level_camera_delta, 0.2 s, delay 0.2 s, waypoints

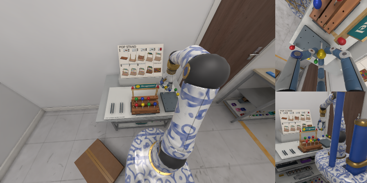R 222 528 487, 2 100 1, -24 0 97, 22, tips 0 -18 146, 17 9 146, -17 10 146. Base. Camera 738, 0 77 64, 100 0 0

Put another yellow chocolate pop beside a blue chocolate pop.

R430480460500513500486t500510496i488494494m512493494 B500500500
